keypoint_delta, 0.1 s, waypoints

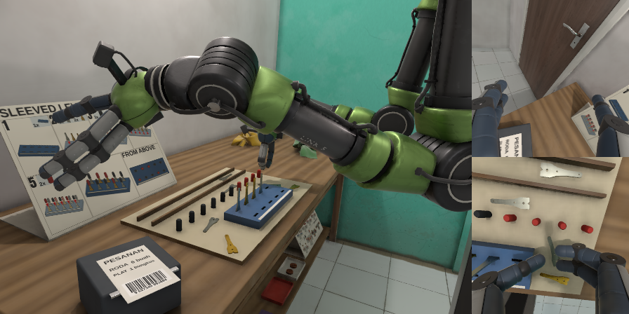R 96 298 957, -5 100 2, 25 -1 97, 13, tips 0 -15 129, 12 15 131, -12 14 131. L -229 104 423, -84 50 -19, -39 -32 86, 126, tips 0 75 145, 12 -74 147, -12 -74 147. Base. Camera 364, 1 27 96, 100 -4 0

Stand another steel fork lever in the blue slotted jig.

R494511503515501499512501491t500500500i500500500m500500500 L501500499500499501500499501i500500500 B500500500
